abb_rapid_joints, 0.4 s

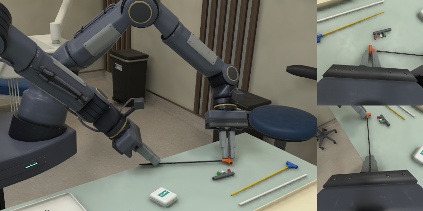R joints -38 66 22 94 61 -26 97, 410 296 18, 43 58 -69, 81 -59 0, 3. L joints 15 43 -44 81 59 61 65, 518 471 21, 45 -35 -82, -58 -82 3, 9. Torso joints 487. Camera 1062 -329 513, -67 65 -35, 68 73 4
T_ROB_R: MoveAbsJ [-37.5,66.4,21.6,93.9,61.3,-25.5,96.6], vmax, fine, tool0;
T_ROB_R: g_MoveTo 2.9;
T_ROB_L: MoveAbsJ [15.3,42.7,-44.0,80.7,59.4,61.4,65.2], vmax, fine, tool0;
T_ROB_L: g_MoveTo 9.1;
Set_torso [486.7];

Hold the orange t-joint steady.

T_ROB_R: MoveAbsJ [-37.8,66.9,21.6,92.7,61.3,-25.3,96.4], vmax, fine, tool0;
T_ROB_R: g_MoveTo 0.0;
T_ROB_L: MoveAbsJ [15.3,42.7,-43.9,80.7,59.1,62.0,65.3], vmax, fine, tool0;
T_ROB_L: g_MoveTo 0.3;
